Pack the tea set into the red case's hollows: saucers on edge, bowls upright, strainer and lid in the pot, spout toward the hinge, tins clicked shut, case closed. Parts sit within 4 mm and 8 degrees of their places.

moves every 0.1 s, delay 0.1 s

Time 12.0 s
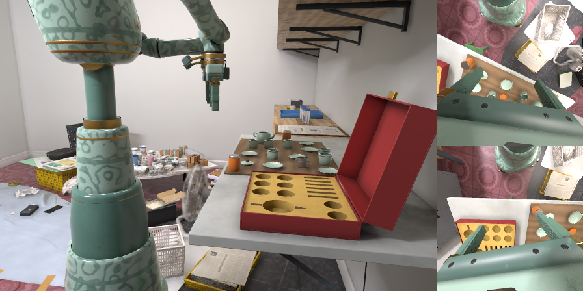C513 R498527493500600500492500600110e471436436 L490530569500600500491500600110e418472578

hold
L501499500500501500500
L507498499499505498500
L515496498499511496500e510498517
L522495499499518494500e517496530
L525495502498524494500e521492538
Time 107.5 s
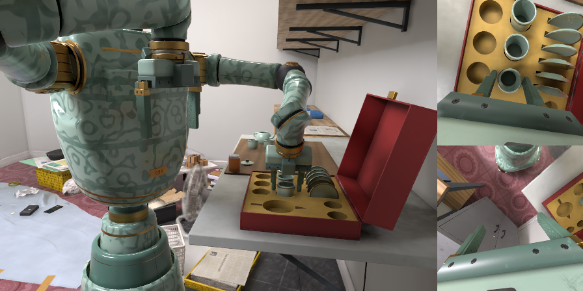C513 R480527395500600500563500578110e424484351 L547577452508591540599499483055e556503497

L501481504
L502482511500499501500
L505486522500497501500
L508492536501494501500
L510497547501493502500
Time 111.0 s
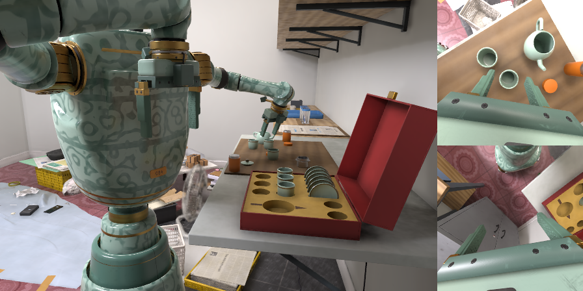C513 R480527395500600500563500578110e424484351 L557572611476591533582500557064e500507597

L501518500e503507499
Re500501500 L500520500500500500500e503509498
L500515500e503508498
L500509500500500500470e501503499
L500504500
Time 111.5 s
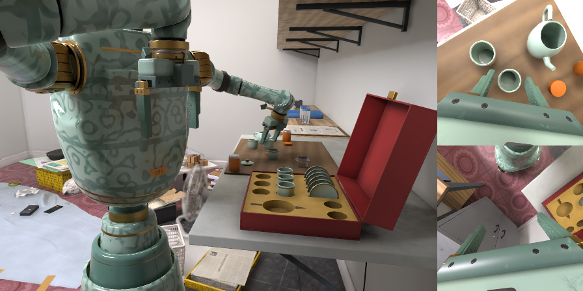C513 R480527396500600500563500578110e424485351 L557580611476591534582500558064e501510596

hold
hold
L499498499
L499490496
L499481490
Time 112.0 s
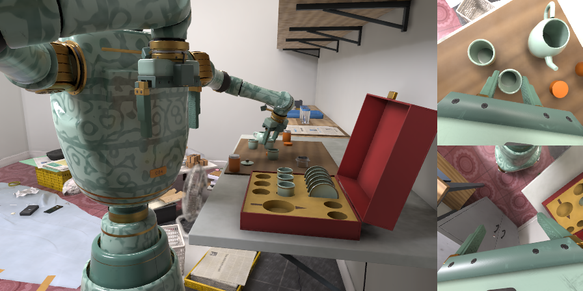C513 R480527396500600500563500578110e424485351 L557581610476591534581500558045e501509596

L498478475
L497478460e504488500
L497479449e508487499
L496481443e514486497
L494487440499500501500e519486495
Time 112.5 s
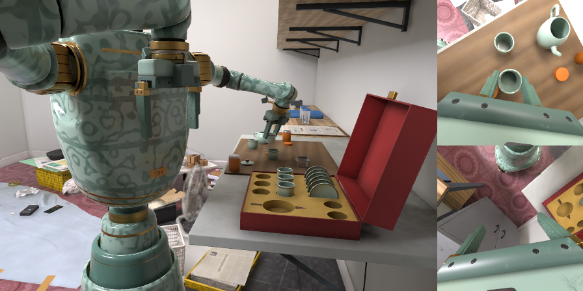C513 R480527395500600500563500578110e424485351 L557569591477591534582499558045e504502596

L492492439e525490491
L491496437e528493489
L490499437
L489500438
L488500438
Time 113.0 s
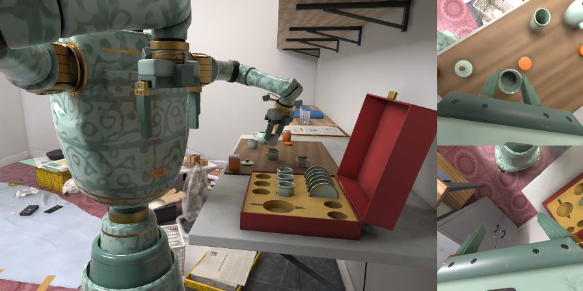C513 R480527395500600500563500578110e424485351 L553566557477591534582499557045e520498589

L488500438
L487500438
L485500438
L484500438e539504459
L484499439e537501453
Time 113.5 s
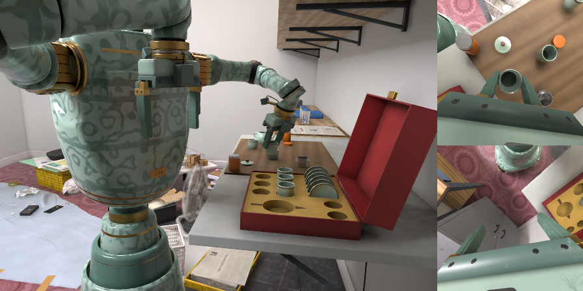C513 R480527395500600500563500578110e424485351 L547566527477591534582499558045e537500576

L483499440e533502449
L482503441e529504445
L482506444e523505445
L485508456e515506456
L489508471e508506470
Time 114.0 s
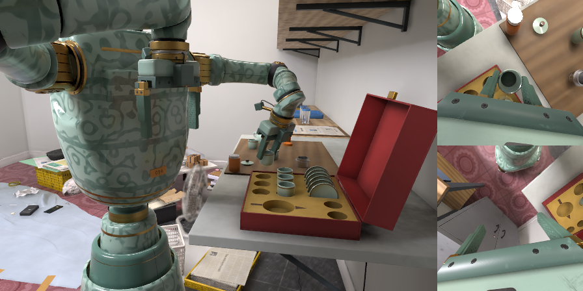C513 R480527395500600500563500578110e424485351 L537568493477591535582499557045e556503543

L494505486e504503486
L498501495
hold
hold
L500505500
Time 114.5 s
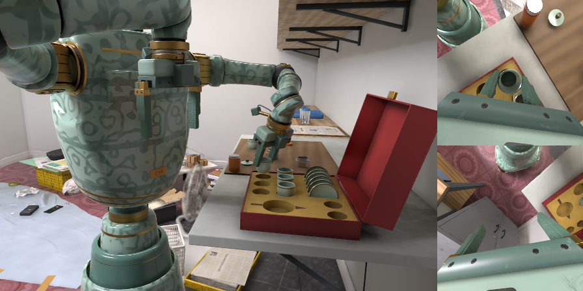C513 R480527395500600500563500578110e424485351 L535570487477591534582500558045e557504539

L499510500
L499513500
L499513500
L499511500
L500508500
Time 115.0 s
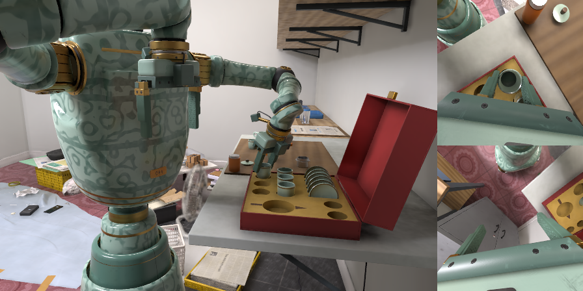C513 R480527395500600500563500578110e424485351 L535576487477591534582499558045e557507538

hold
L500501500
hold
hold
L500500501500500500510
hold
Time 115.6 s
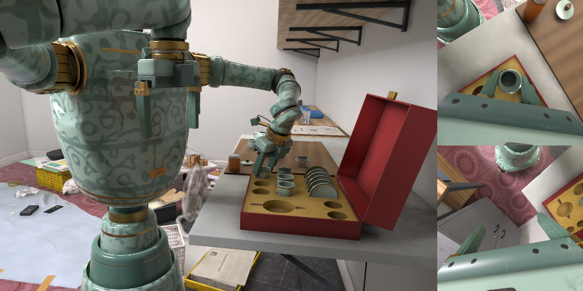C513 R480527395500600500563500578110e424485351 L535578487477591534582499558045e557508538

hold
hold
L499494500
L499485500
L500480504
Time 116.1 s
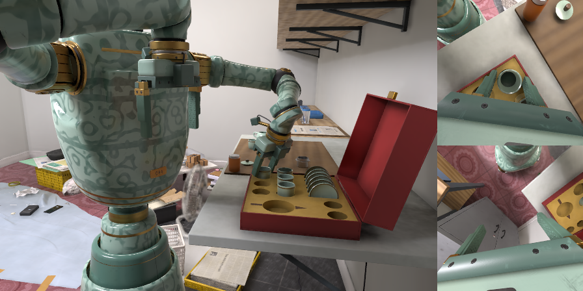C513 R480527395500600500563500578110e424485351 L535576487477591534582499558055e557506538

L501481511
L504486523
L506492537500500501500
L507496549
L508498556501500501500
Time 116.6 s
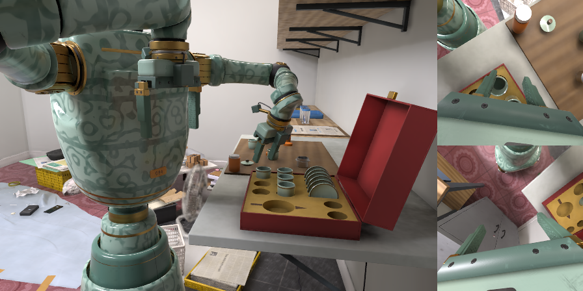C513 R480527395500600500563500578110e424485351 L537568500476591533582500558055e552502555

L507500558501500502500
L506501559
L505502559500500500504
L504502560501500500500
L504501560501500500509
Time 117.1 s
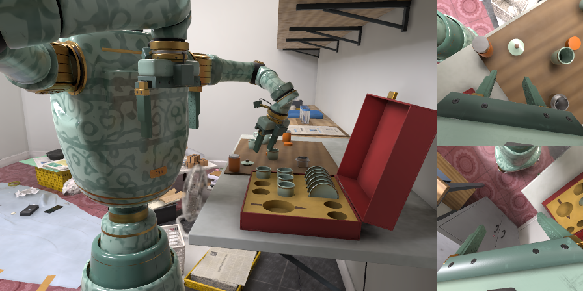C513 R480527395500600500563500578110e424485351 L540569531474591532581502558055e530499582

L504501560
L503501560e453496527
L502501560e454500522
L501502561e456502517
L500502561e458505513
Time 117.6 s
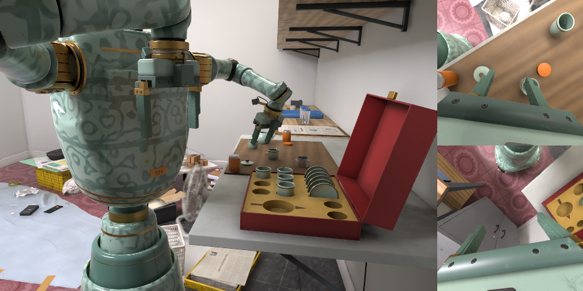C513 R480527395500600500563500578110e424485351 L541569561474591532581503558064e509498594

L499502560501500499500e459508510
L498502560e463509507
L498502559501501498500e467513504
L497502558e471515502
L497502550e480515500
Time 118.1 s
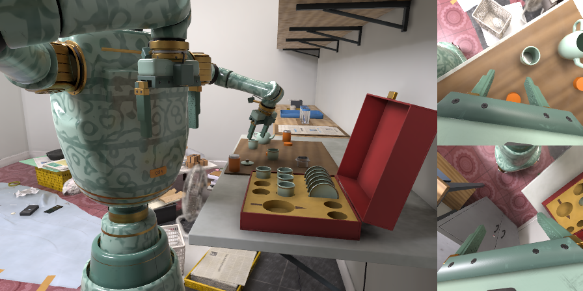C513 R480527395500600500563500578110e424485351 L540571593475591532581502558064e488502599

L497502537501500499500
L498501523
hold
hold
hold
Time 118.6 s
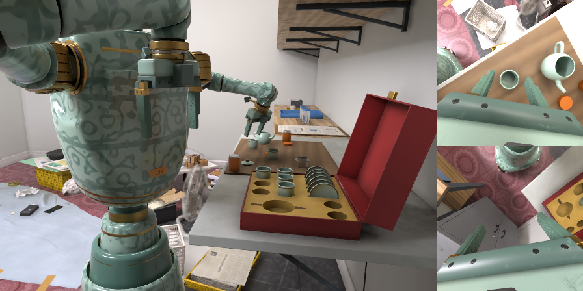C513 R480527395500600500563500578110e424485351 L539572610476592533581501558064e481507599

hold
L501506501
L502513501
L502517500501501500500
L501519500e501513498
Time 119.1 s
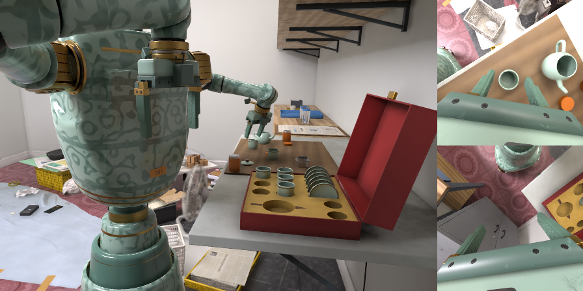C513 R480527395500600500563500578110e424485351 L539574610476591533581500558064e482508599

L500515500
L500509500499500499470
L500504500
L499501500500500500500
hold
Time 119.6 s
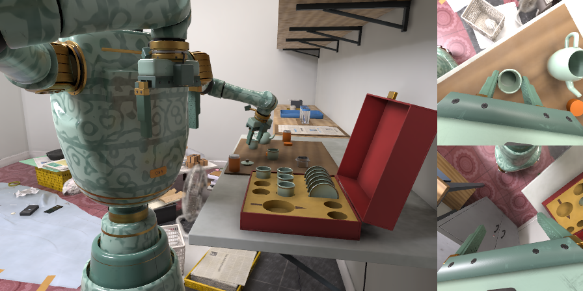C513 R480527395500600500563500578110e424485351 L539581610477591533582500557045e482512598

L500499499
L500492497
L501483491
L503479478e506485502
L504478464e511482502
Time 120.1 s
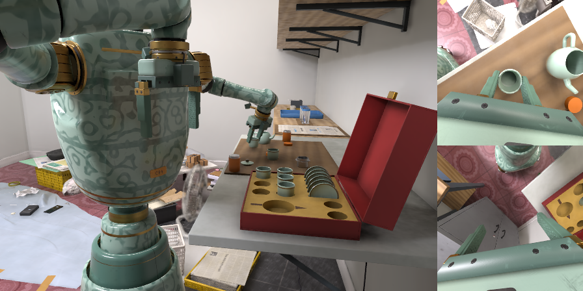C513 R480527396500600500563500578110e424485351 L540576607477591534582500557045e483508599

L505480453e518481501
L506482446e527479499
L505485443e533482496
L503489441e535487494
L502493441
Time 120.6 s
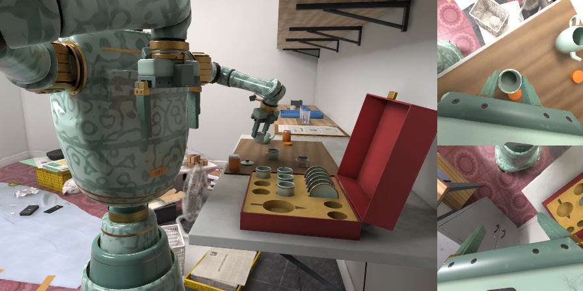C513 R480527395500600500563500578110e424485351 L543567580477591534582499557045e498499598

L501496440
L499498440
L497499440
L496498440
L496497440
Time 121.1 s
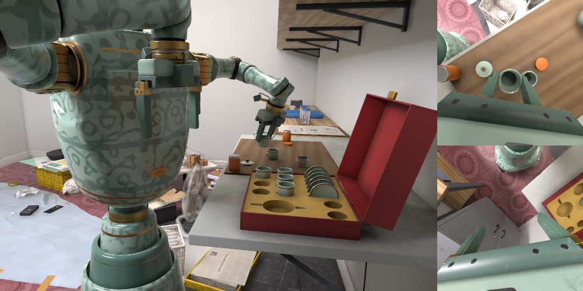C513 R480527395500600500563500578110e424485351 L543565547477591534582499557045e523496587

L495496439498500501500
L494494440
L492493440e540508457
L491492440e538502451
L490492441
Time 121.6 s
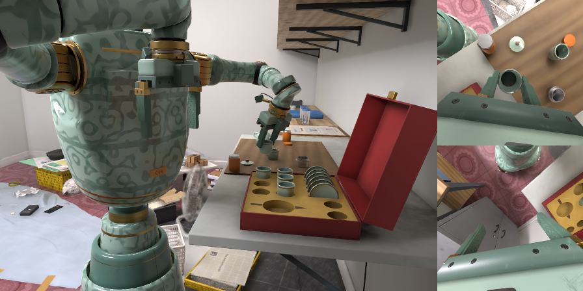C513 R480527396500600500563500578110e424485351 L540563515476591533582500557045e547501564

L489493442
L488495442
L488499443
L489509447
L490518454
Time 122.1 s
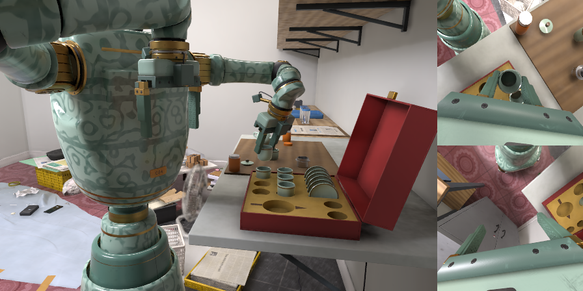C513 R480527395500600500563500578110e424485351 L535561483476591534582500557045e559502533

L493522469
L496520482499499499500
L498512492
hold
hold
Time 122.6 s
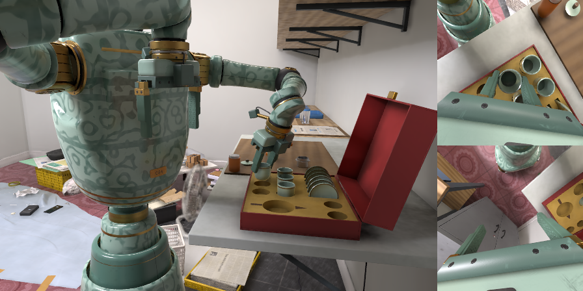C513 R480527395500600500563500578110e424485351 L532570471477591534582500558045e559507523

hold
L500504499
L500508499e499509499
L499511500
L500513500
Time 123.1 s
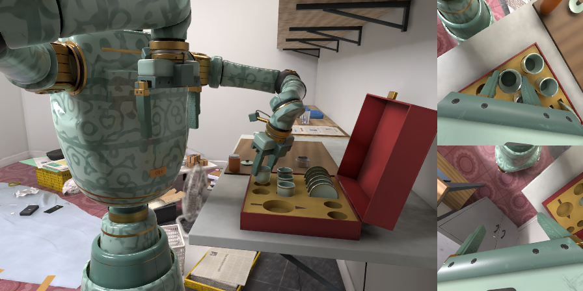C513 R480527395500600500563500578110e424485351 L532573471477591533582500558045e559510522

L500511500
L500508500
hold
L499501500
hold
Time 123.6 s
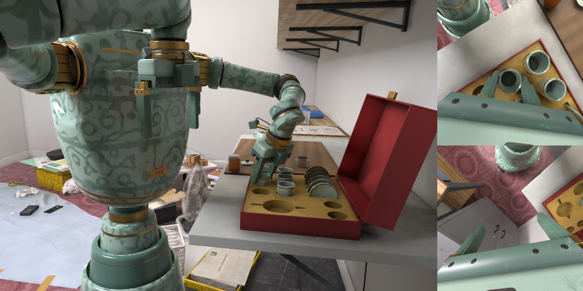C513 R480527395500600500563500578110e424485351 L532577471477591533582500558045e558513522

hold
L500499501500500500510
hold
L500498500
L499490500
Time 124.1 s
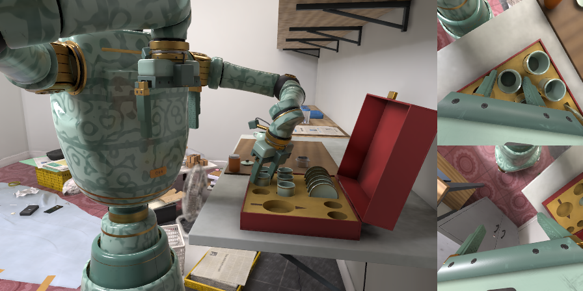C513 R480527395500600500563500578110e424485351 L532577471477591533582500558055e558513522

L500482501
L502480507
L505482514
L510489527
L514495540501500501500
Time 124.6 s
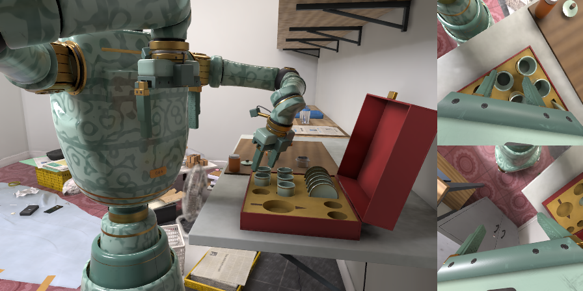C513 R480527395500600500563500578110e424485351 L535568477477591533582500558055e559506530

L517499550
L518500554500500501504
L517501556
L516501557501501500505
L515502557
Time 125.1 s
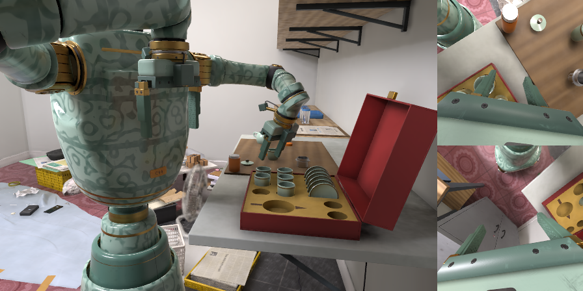C513 R480527395500600500563500578110e424485351 L543568503475591533582501558064e552504553

L515503557501500500500
L514504558
L514504558
L513503558
L512503558
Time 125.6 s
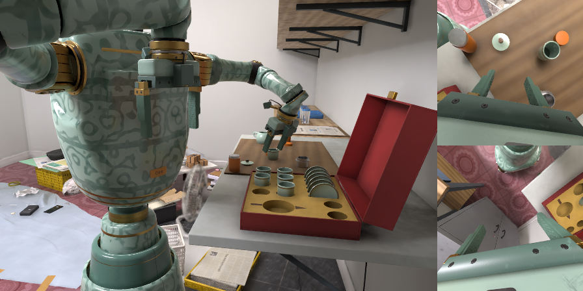C513 R480527395500600500563500578110e424485351 L551570538475591533582502558064e532499581

L511503557501500499500
L510502554
L507501542
L504501529500500499500
L502501515
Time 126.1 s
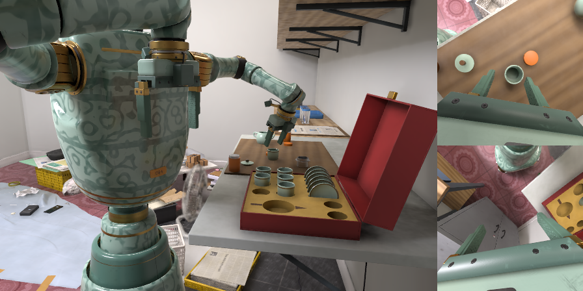C513 R480527396500600500563500578110e424485351 L555571561476591533582501558064e520495589

hold
hold
hold
hold
L500506501501501499500
L499513501
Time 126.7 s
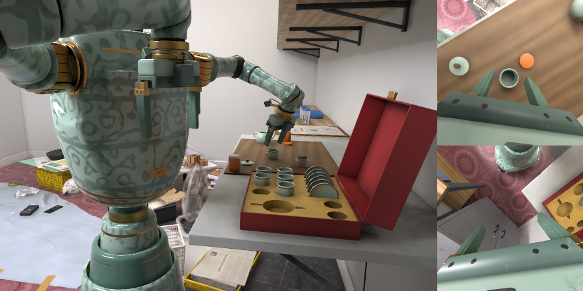C513 R480527395500600500563500578110e424485351 L555573564477591534582500557064e518495590

L499517501
L500518501
L500515500
L500510499499500500470
L500504500
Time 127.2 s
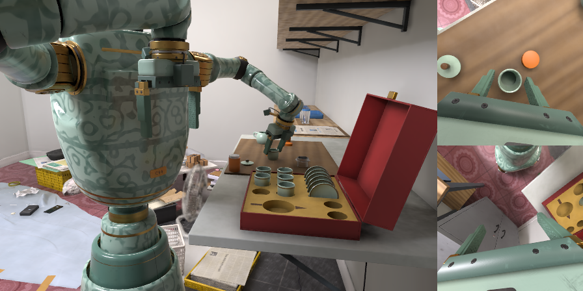C513 R480527395500600500563500578110e424485351 L555581564477591534582500557064e521496589

hold
hold
L499498499
L499491497
L499483492e497501502
L497479478e503503498
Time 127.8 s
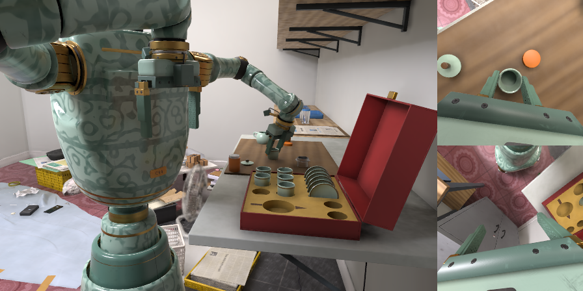C513 R480527395500600500563500578110e424485351 L555579563477591533582500557045e520496589

L496479464500501500500
L494481454
L493482447500502501500
L491485444
L489488443500502500500
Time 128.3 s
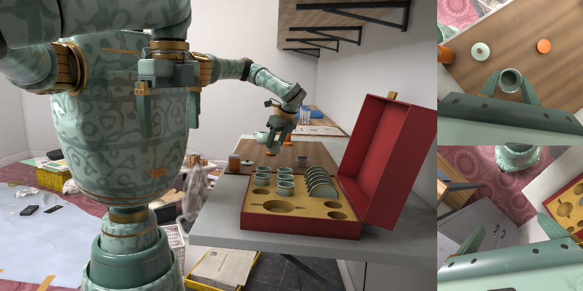C513 R480527395500600500563500578110e424485351 L553569543478592534583500555045e528498584

L488491443500502500500
L488492443499501501500e533507461
L489493443499501501500
L490494443499501501500
L487495443499501501500
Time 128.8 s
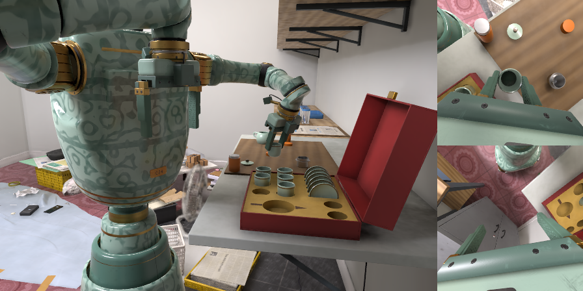C513 R480527395500600500563500578110e424485351 L547564509479591535585500553045e550503558

L484495443
L479496445500500501500
L476497447501499500500
L478497447500498499500
L481499447500497499500
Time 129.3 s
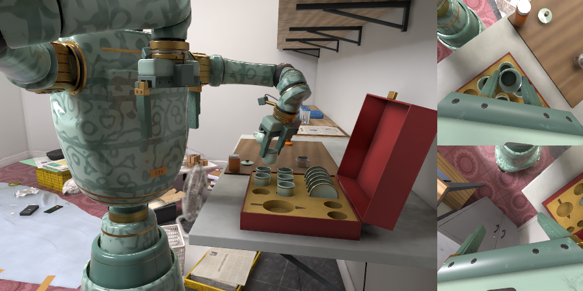C513 R480527395500600500563500578110e424485351 L537562478479591536585499552045e559503526

L484508451499497499500
L487517456498497500500
L490520469498497500500e494520473
L493518482498498500500
L496511492
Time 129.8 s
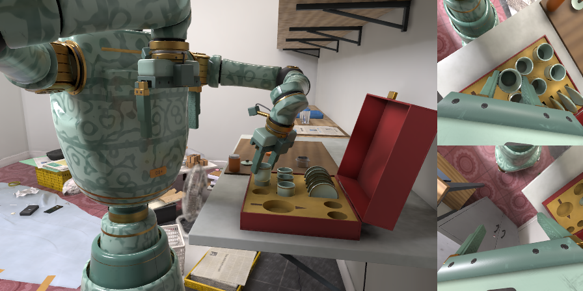C513 R480527395500600500563500578110e424485351 L530568456478591535582499557045e557509506

L499504498
hold
hold
L500504501
L501509501
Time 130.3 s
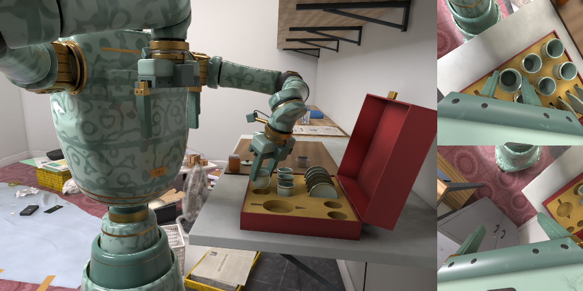C513 R480527395500600500563500578110e424485351 L530570454477591534582499557045e557511506

L501513501
L500514500
L500511500
L500508500
hold
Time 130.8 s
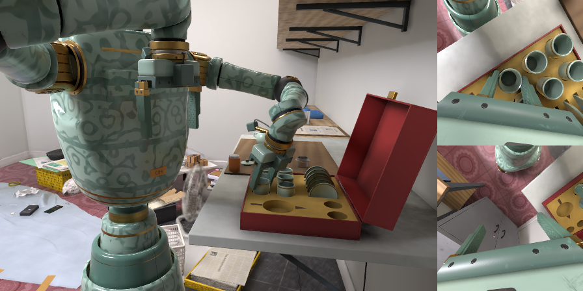C513 R480527395500600500563500578110e424485351 L530577454477591534582499557045e556515506

hold
hold
L499500501500499500510
hold
L500500501500500500500
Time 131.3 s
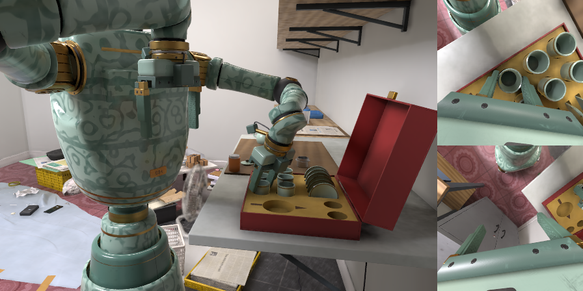C513 R480527395500600500563500578110e424485351 L530578454477591534582499558055e556515506

hold
L500494500
L499485500
L501480504
L504481511
